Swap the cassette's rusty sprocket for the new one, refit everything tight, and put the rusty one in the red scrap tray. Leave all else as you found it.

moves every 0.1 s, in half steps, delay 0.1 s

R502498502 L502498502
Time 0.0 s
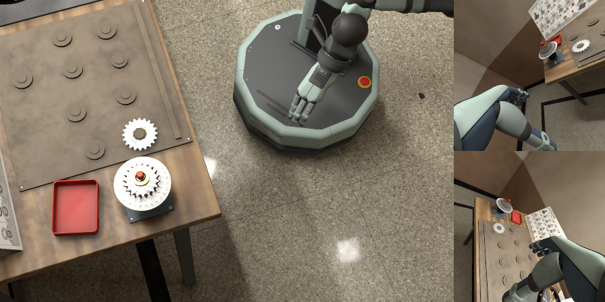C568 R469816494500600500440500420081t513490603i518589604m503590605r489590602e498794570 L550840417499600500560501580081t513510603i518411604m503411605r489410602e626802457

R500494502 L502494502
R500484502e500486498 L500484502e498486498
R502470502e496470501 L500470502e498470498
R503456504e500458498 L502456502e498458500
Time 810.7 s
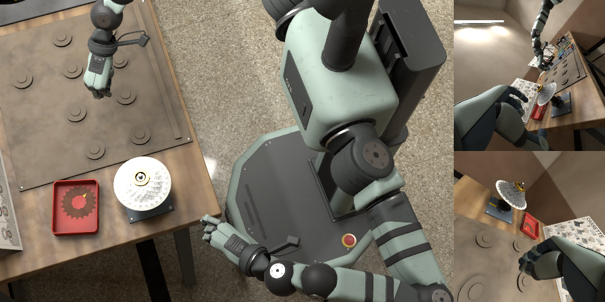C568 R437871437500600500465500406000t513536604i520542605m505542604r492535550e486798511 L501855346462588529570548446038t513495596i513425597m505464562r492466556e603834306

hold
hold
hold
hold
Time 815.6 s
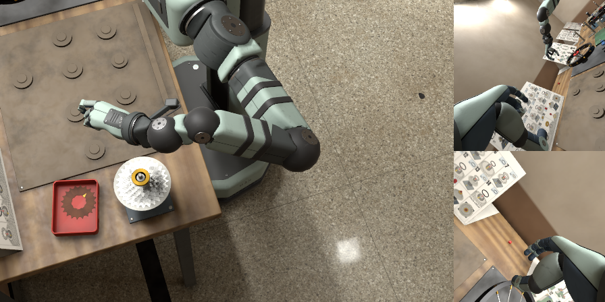C568 R359846499500600500405500470040t513513604i520565605m505565605r492534555e402781567 L440832401456588519581547465038t513495596i513425597m505464562r492466556e543829384

hold
hold
hold
hold
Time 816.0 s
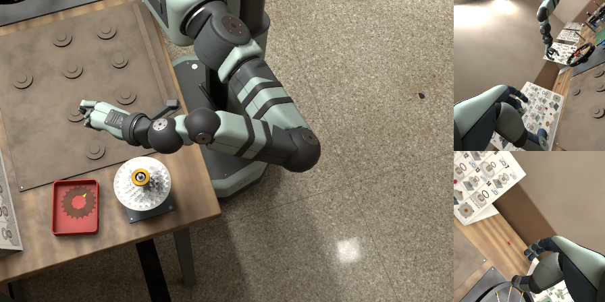C568 R360845498500600500405500470040t513513604i520565605m505565605r492534555e402782567 L440832400456588519581548465038t513495596i513425597m505464562r492466556e543829383

R481516495t500501500i500499500m500499500
R463532482t500502500
R447544472t500507500i500497500m500497500
R438552468t500501500i500499500m500499500
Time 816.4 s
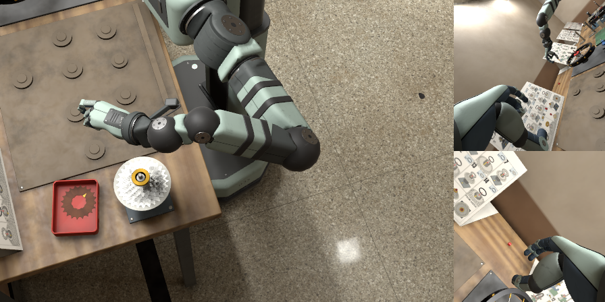C568 R354850496500600500405500470038t513514604i520565605m505565605r492534555e399782564 L440832401456588519581548465038t513495596i513425597m505464562r492466556e543829383

R434558466t500503500i500498500m500498500
R432558467498498500500t500499500
R434558468
R441556471
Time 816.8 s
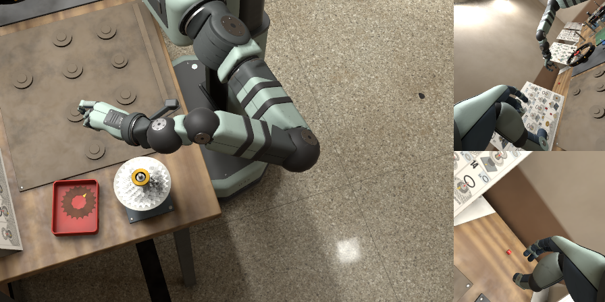C568 R338863488501600500405501469033t513516604i520563605m505562605r492534555e390787553 L440832401456588519581548465038t513495596i513425597m505464562r492466556e543829383

R452552477
R465546483
R472540488
R476538492
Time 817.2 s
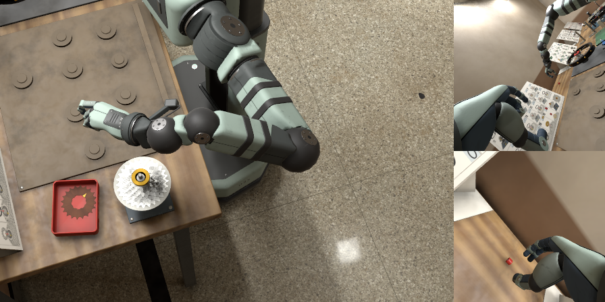C568 R328874483500600500405501469034t513516604i520562605m505562605r492534555e384794544 L440832401456588519581548465038t513495596i513425597m505464562r492466556e543829383

R478540491
R481542493e483534481
R481540495
R483536497
